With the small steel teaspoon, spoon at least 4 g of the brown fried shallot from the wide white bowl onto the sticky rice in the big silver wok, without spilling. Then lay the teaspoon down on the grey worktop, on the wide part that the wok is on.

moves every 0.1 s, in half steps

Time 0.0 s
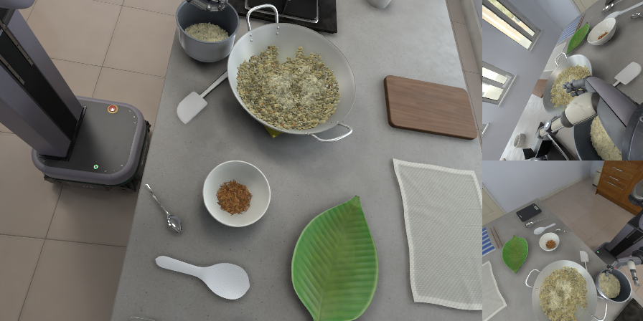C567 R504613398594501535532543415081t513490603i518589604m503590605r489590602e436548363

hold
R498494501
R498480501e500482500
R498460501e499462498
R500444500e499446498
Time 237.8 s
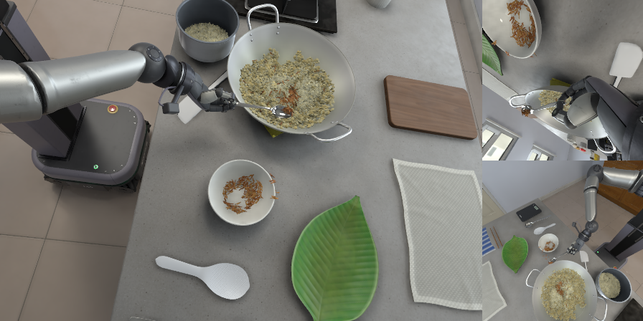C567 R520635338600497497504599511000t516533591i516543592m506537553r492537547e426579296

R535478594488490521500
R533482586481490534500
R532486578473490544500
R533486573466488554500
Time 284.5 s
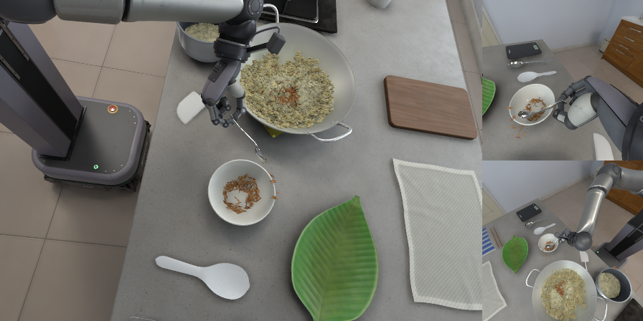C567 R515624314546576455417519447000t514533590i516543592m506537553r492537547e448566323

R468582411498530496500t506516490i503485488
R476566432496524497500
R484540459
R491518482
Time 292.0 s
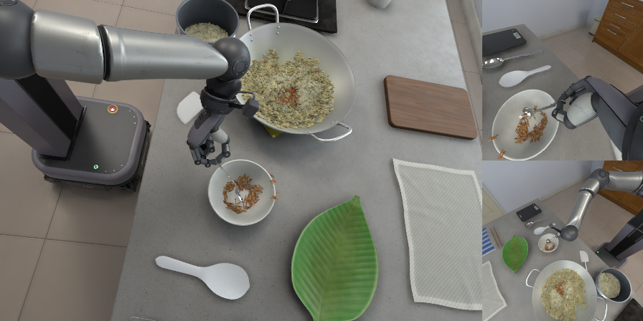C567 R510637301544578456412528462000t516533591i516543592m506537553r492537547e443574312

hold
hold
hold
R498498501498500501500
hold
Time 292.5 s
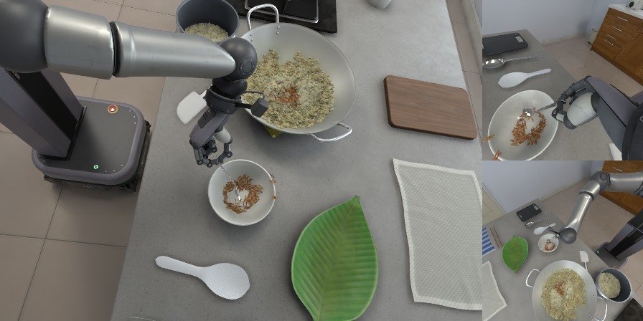C567 R510637301540580455411522460000t516533591i516543592m506537553r492537547e446575315

hold
hold
hold
R495516512488498499500
R490536520475496499500
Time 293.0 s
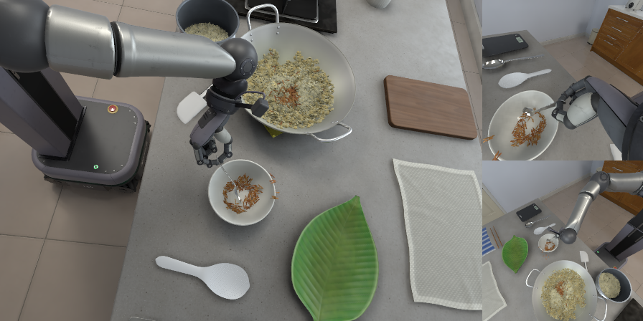C567 R510637301540579454411521459000t516533591i516543592m506537553r492537547e446575315

R486556527464496500500
R486564527463496498500
R487560520472498498500t501515491i504485487
R492550511
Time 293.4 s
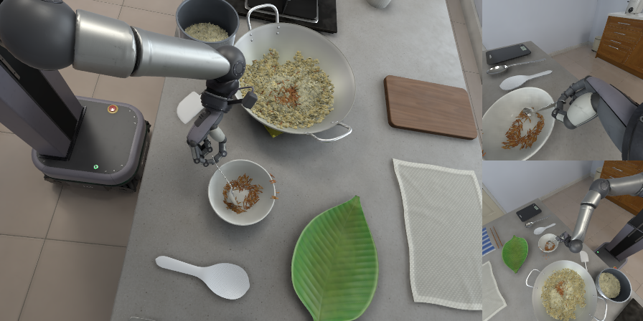C567 R509646304541570442412514455000t516533591i516543592m506537553r492537547e450580320

R504534509497504495500
R520522513505506491500
R529512519509506487500
R531506523508504485500
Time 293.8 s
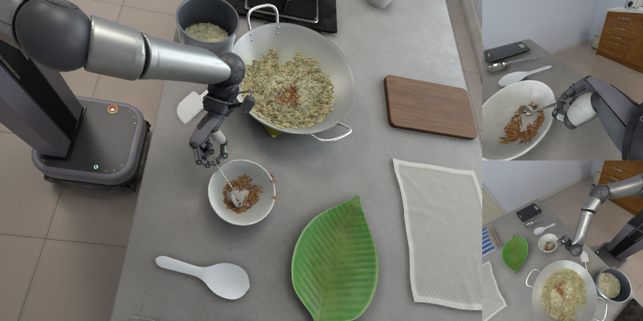C567 R511652306543567440412517456000t516533591i516543592m506537553r492537547e452584324

R529500524509506482500
R529498524510510480500
R529496524515516475500
R528494522519522471500
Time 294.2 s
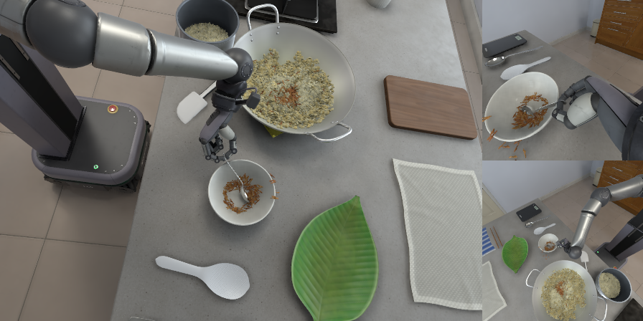C567 R516652309547566441412529462000t516533591i516543592m506537553r492537547e454586326

R522494518523526469500
R517494516523528469500
R512496512521528465500
R512498510518526464500
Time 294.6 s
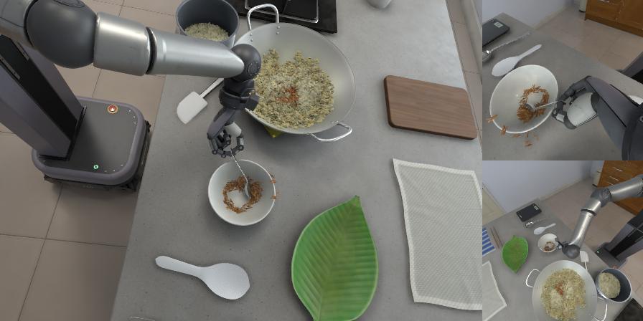C567 R519652312549565442414545478000t516532591i516543592m506537553r492537547e453586326

R506500508516518461500
R501500506516512456500
R495500503517506454500
R492502502517504454500
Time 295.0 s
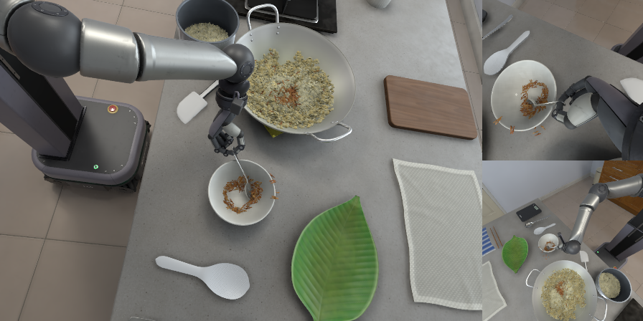C567 R520652312558558443427568493000t515532591i516543592m506537553r492537547e450584319

R492502502518504455500
R495502503520506455500e453500441
R495504503523508455500
R495502503523508455500
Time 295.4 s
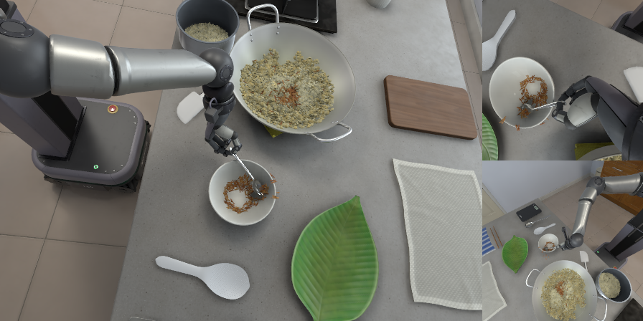C567 R520652312569549446443582502000t515532591i516543591m506537553r492537547e443583309

R492502502521510456500
R490498503518510455500
R488498503513510454500
R486496503510510453500
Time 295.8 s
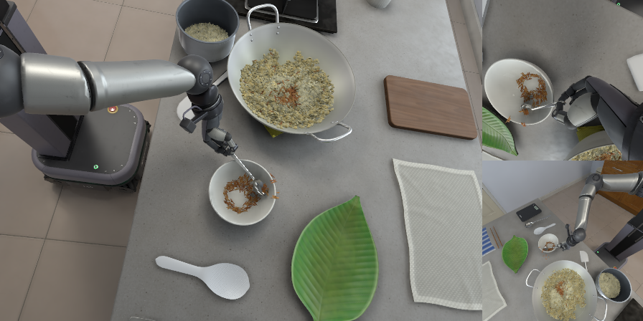C567 R519652312577537447465593515000t515532591i516543591m506537553r492537547e436584302

R485496501504506454500
R483494497499502452500
R482492495492498453500
R481490494489496454500t501516490i504486489
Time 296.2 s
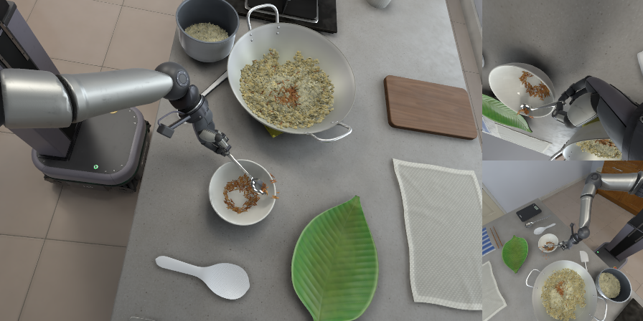C567 R517651312582517445491598517000t515532591i516543591m506537553r492537547e430586298

R483482493485492461500
R486478494482492467500
R490480494485494478500
hold
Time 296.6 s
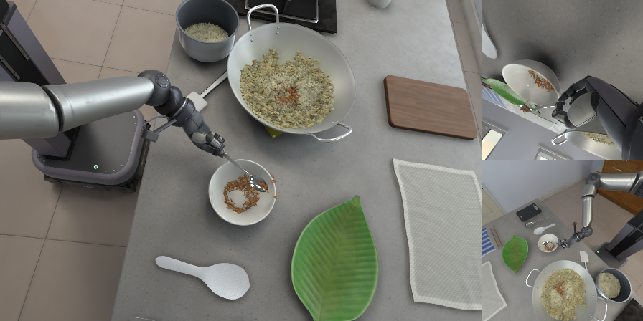C567 R515648311585493448513599509000t515532591i516543591m506537553r492537547e426589295

hold
R499498503497500499500
R499498503
hold
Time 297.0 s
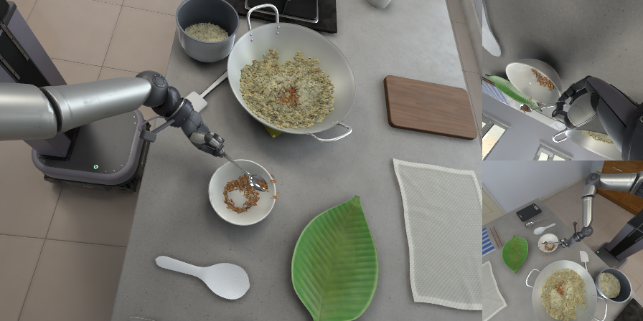C567 R514647310585491449515599507000t515532591i516543591m506537553r492537547e425589295

hold
R502490513499496498500
R503482525499490498500
R508470543498482496500
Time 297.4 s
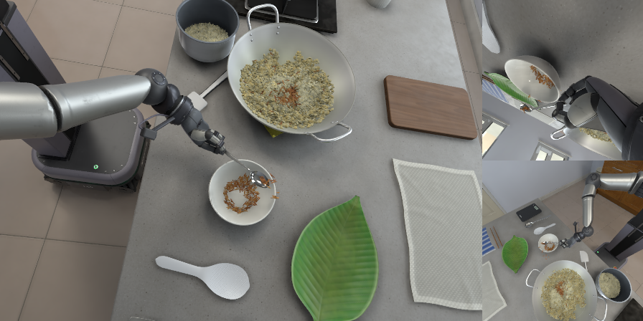C567 R515646312586490450515599507000t515532591i516543591m506537553r492537547e426589295

R510462553498478496500
R512458561498476496500
R514458565499474498500
R517462572498470501500
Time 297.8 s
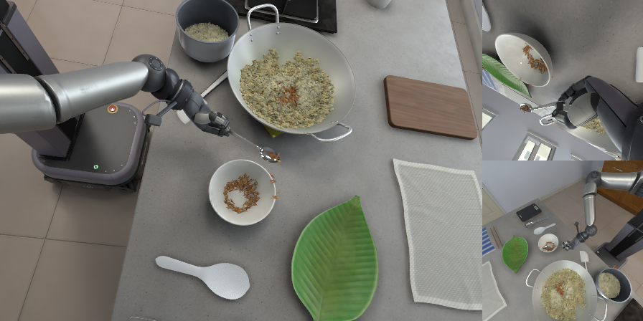C567 R517640322592489464515598509000t515532591i516543591m506537553r492537547e426587295

R520464577496468506500
R520468582495466509500
R523468582495464513500
R523470582494464516500
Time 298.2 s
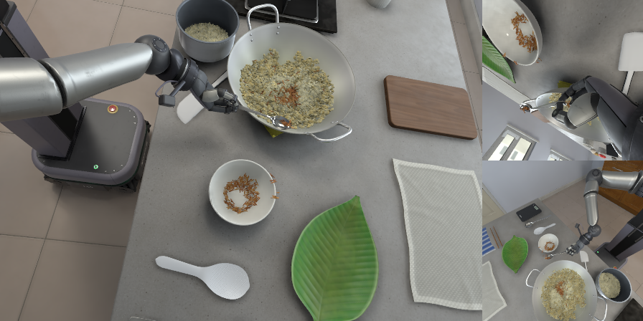C567 R521635335598493482508599509000t515532591i516543591m506537553r492537547e429583297

R523472578491466522500
R521478570484470535500
R522484563475472548500e550434556
R524486557468476558500e558430572
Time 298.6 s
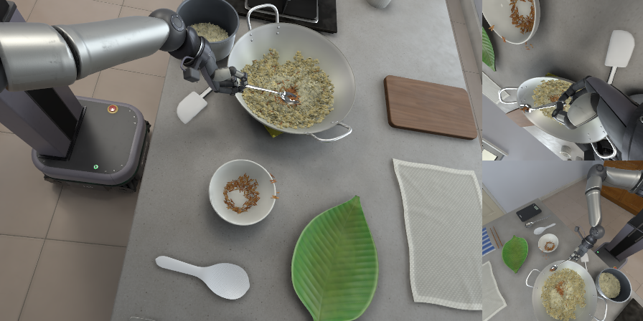C567 R524632346600508497492600501000t515532591i516543591m506537553r492537547e435575303

R527488556465476561500e561440584
R526488548460474560500
R522490536456472555500
R514490520450468549500t501516489i503486490
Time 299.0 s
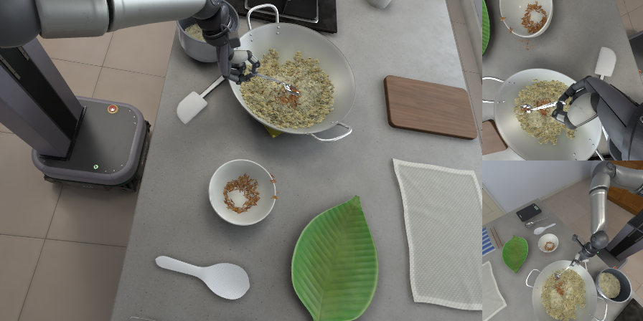C567 R529632354590543505460588473000t515532591i516543591m506537553r492537547e444566316

R510492506447464542500
R508492498444462536500
R509492496442460533500
R513492498442460533500
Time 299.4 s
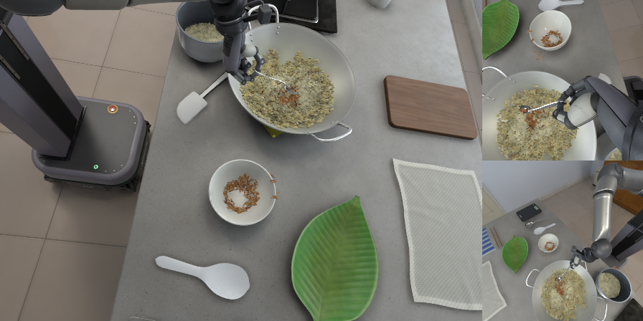C567 R530631353579561507453568444000t514533591i516543592m506537553r492537547e449564326

R513494500442460533500
R515494504441462533500
R516494506442462533500
R518494509442462531500
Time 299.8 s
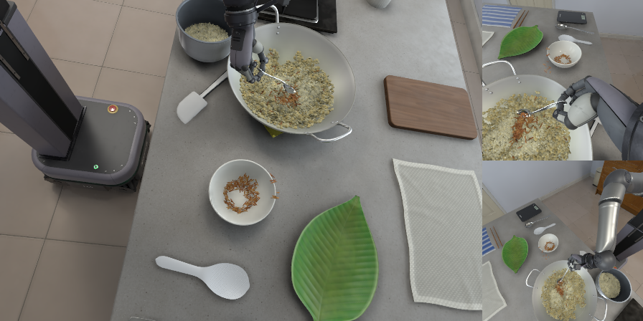C567 R532631353566575501459537417000t514533591i516543592m506537553r492537547e454565337

R516494510446464531500
R513492509457470526500
R510486506470478521500
R501476493482490513500
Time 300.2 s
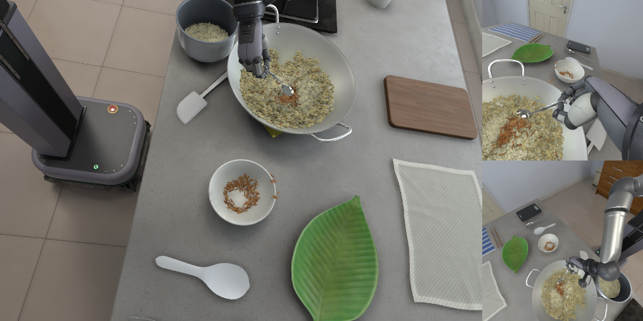C567 R535630354553584490472506404000t514533591i516543592m506537553r492537547e456567347

R489464478490502507500
R473446453496518500500
R459434429499532494500
R445440407506546490500
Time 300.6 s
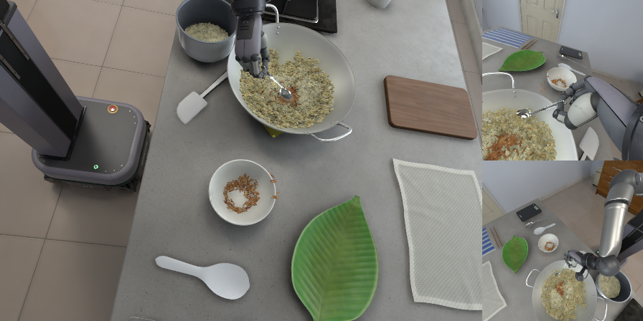C567 R531622346552584482463503407000t514533591i516543592m506537553r492537547e455563344

R441456393512556488500
R438478383518564487500
R438496379520568486500
R441516380520566486500
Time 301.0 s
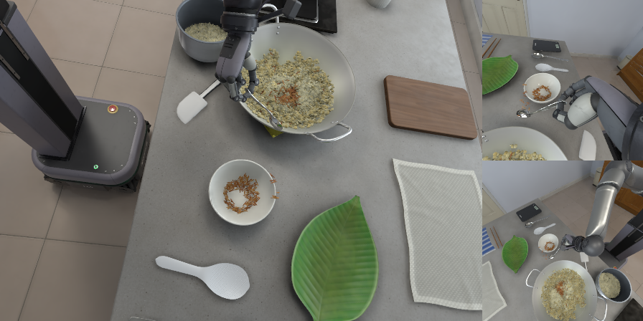C567 R521619327550582473434516426000t514533591i516543592m506537553r492537547e450559332

R446536384515562486500
R449562391508554489500
R454584402503546492500
R461588416497536495500
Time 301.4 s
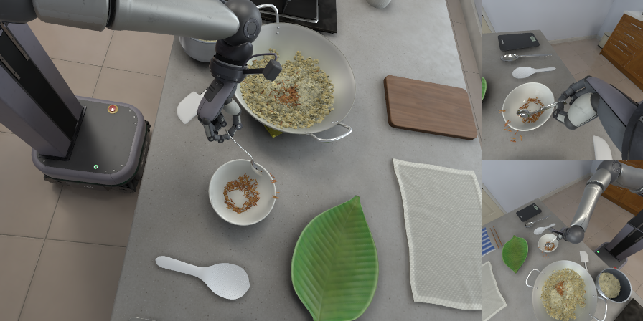C567 R513629308545581463417524450000t514533591i516543592m506537553r492537547e446563322

R469578433496528497500
R479550457
hold
hold
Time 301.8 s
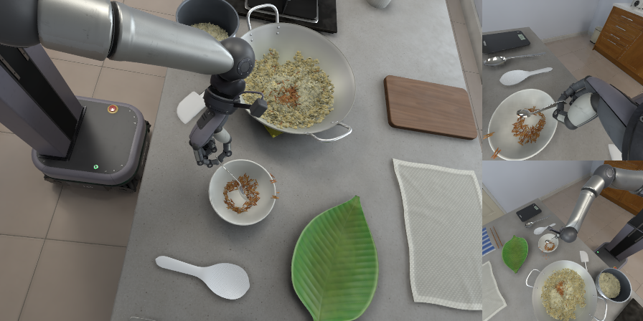C567 R510637301542580458413524458000t514533591i516543592m506537553r492537547e446568318

hold
hold
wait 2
R492506520495506509500
R485516538492512520500
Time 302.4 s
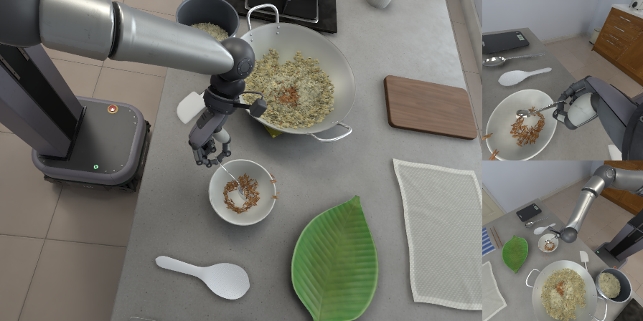C567 R510638302540581456411521459000t514533591i516543592m506537553r492537547e447568319

R482528549488514526500
R482536549488514526500
R485538534491510518500
R494534521497508508500
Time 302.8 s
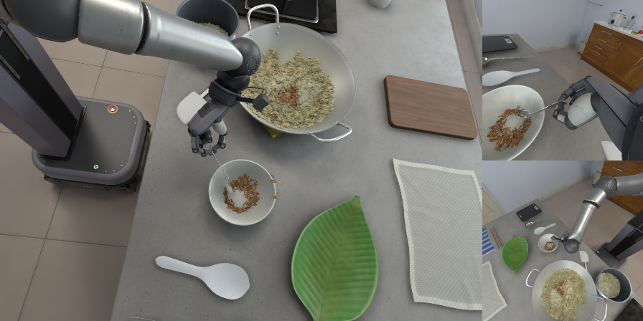C567 R507644308526582449407507464000t514533590i516543592m506537553r492537547e452574327

R507524514504510500500
R522516518508512494500
R531510523506510490500
R534508524505508487500
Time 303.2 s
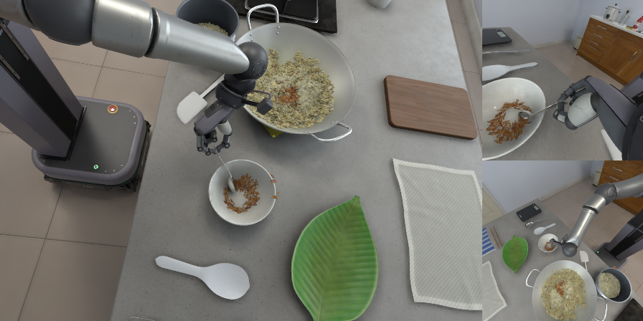C567 R510647311525583450405511470000t513533590i516543592m506537553r492537547e455579331

R527504518504500480500
R515504508504490476500
R501504497506480471500
R488506490507470470500
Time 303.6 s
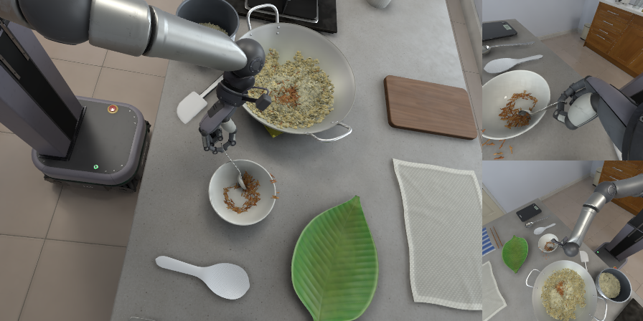C567 R513648312536581453408522467000t513533590i516543592m506537553r492537547e454578329

R480506483509464469500
R475506481510460471500
R473506477513460471500t504516490
R475508477515460472500
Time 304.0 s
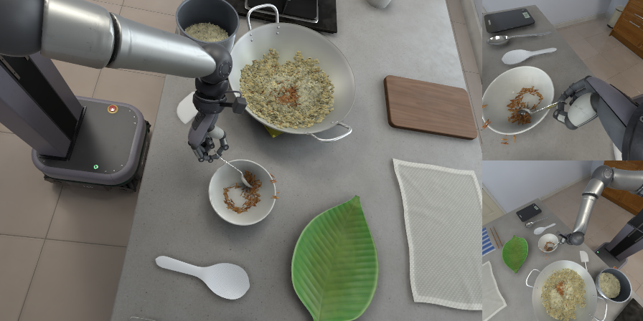C567 R511649308560574469424540449000t513533590i516543592m506537553r492537547e445570316

R476510474517462472500
R481512476519466471500
R484512481525476470500
R489510487532486469500
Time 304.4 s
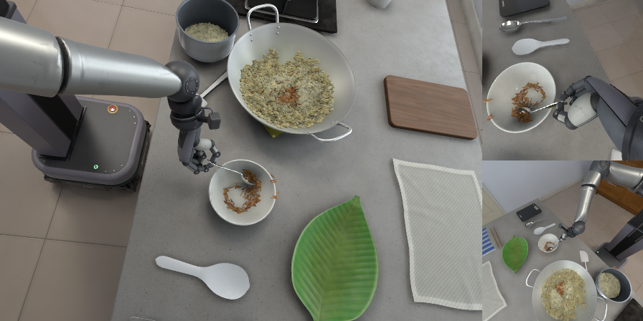C567 R508651305575565489441558443000t514533590i516543592m506537553r492537547e434568304

R491508491537496471500
R495506494540502474500
R496506495542504477500
R496506497543506479500
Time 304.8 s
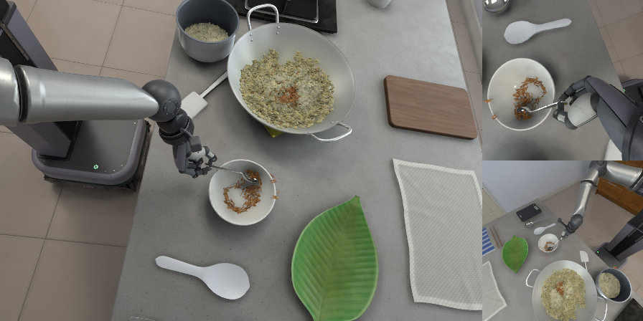C567 R508652304583556501450575456000t514533590i516543592m506537553r492537547e424572296

R497504499544508481500
R496504500545510482500
R495502498546510480500
R492498497544510476500
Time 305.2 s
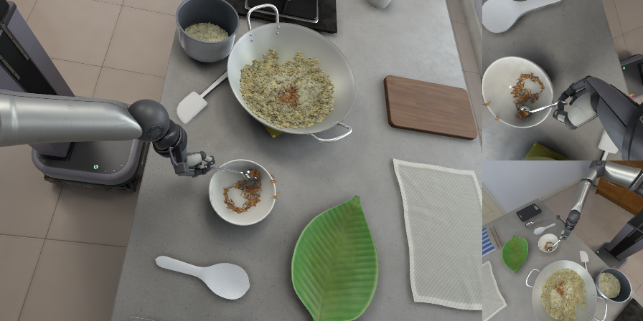C567 R507653304589544510458589482000t514533590i516543592m506537553r492537547e417576291

R491496495540510474500
R488496495540510472500
R488496495533512468500
R489496496529514464500
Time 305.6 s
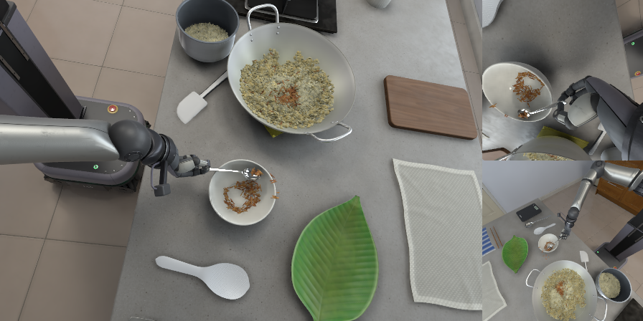C567 R506652303596526512473596504000t514533590i516543592m506537553r492537547e408581288

R493492499523514460500
R493490504517514458500
R495486507509514460500
R495480507502516463500
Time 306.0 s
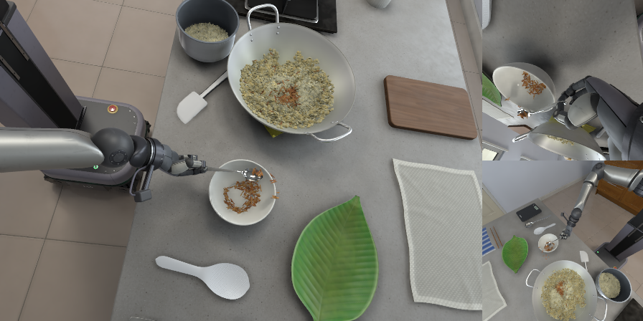C567 R506650303600506506493599514000t514533590i516543592m506537553r492537547e401587286

R498480505498512474500
hold
hold
hold
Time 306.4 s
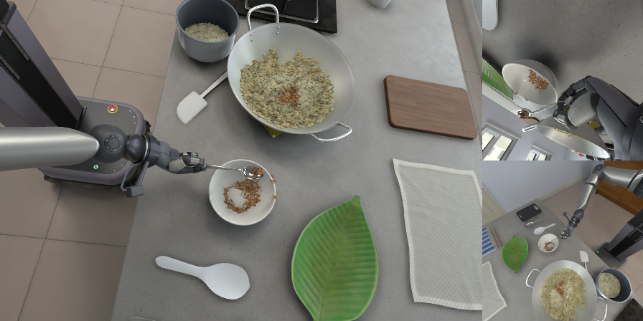C567 R505647303600495501505599514000t514533590i516543592m506537553r492537547e398590285

hold
hold
hold
hold
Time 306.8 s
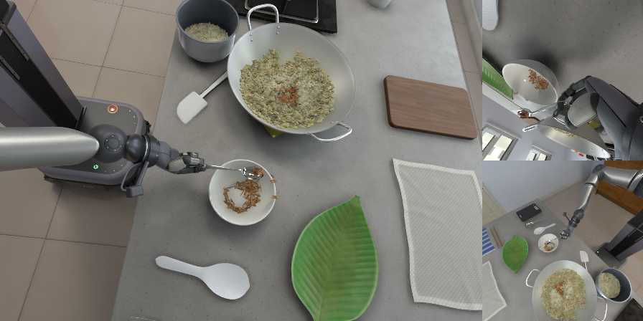C567 R505647303600495501505599514000t514533590i516543592m506537553r492537547e398590285

hold
hold
R506490517
R514482533
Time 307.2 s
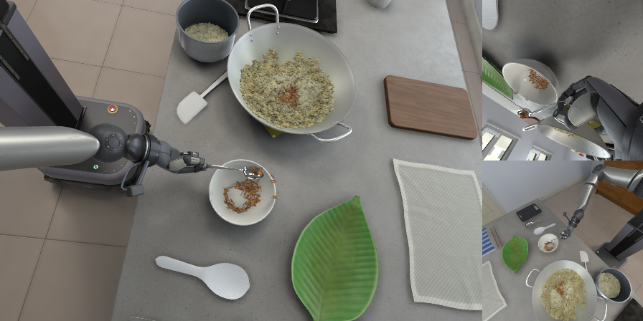C567 R506647304600495501505599514000t514533590i516543592m506537553r492537547e398590285

R524470553501500497500t505516490
R531464567501502497500
R535462576
R537462584502502499500
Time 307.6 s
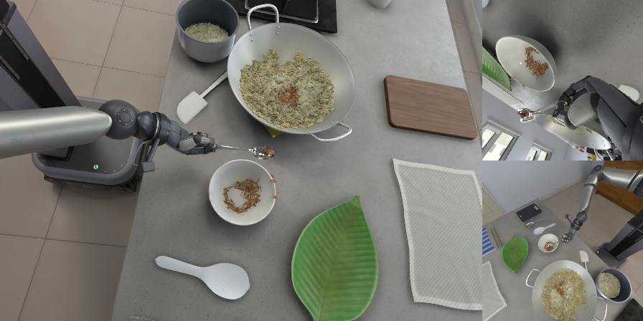C567 R510642313600494500506599514000t514533590i516543592m506537553r492537547e403589286

R539462590501502502500
R541466598498502505500
R545468605495502507500
R546472609494502510500e593486539
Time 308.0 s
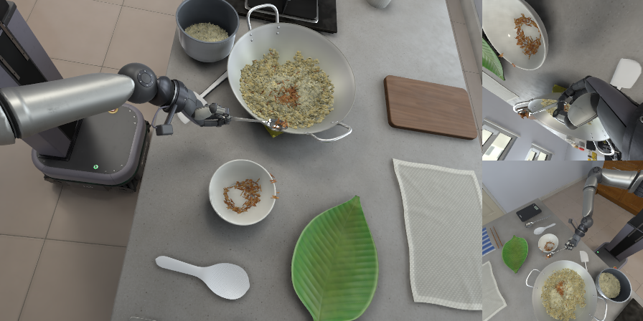C567 R517636329600497499503599513000t514533590i516543592m506537553r492537547e415587290

R547472610492502511500
R546474607491502513500
R544476599483500524500
R540480592476498536500
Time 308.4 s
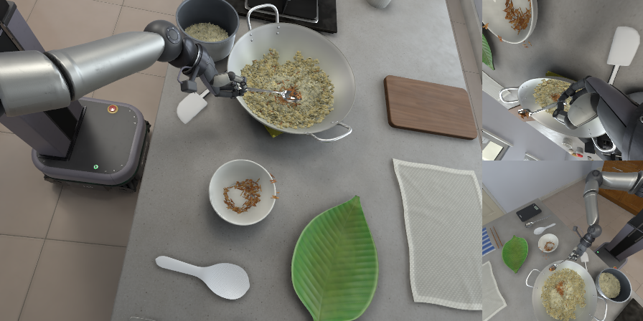C567 R525633346600506498494600507000t514533590i516543592m506537553r492537547e431583298

R539484584468496549500
R538486577464494558500
R536488569458490560500
R533490562456486560500
